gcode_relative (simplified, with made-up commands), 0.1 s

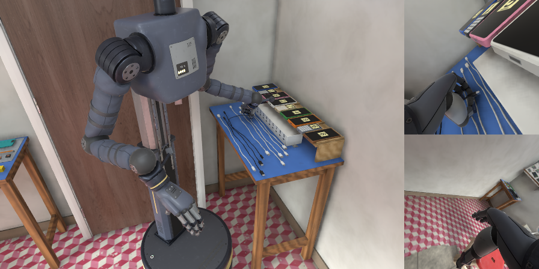R 340 -300 179, 0 0 -100, 99 17 0, 96, tips 15 -12 123, 21 106 124, 4 106 125, -13 107 122, -28 104 102. L 43 605 8, -7 6 -100, 74 -66 -9, 0, tips 17 -41 104, 19 -58 108, 6 -45 63, -10 -43 56, -22 -42 51. Base. Camera 752 -673 830, -55 64 -54, 78 62 -5

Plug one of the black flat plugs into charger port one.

T2 G91 G1 X2.2 Y2.2 Z-2.0 A0.0 B0.0 C0.0 S0.2
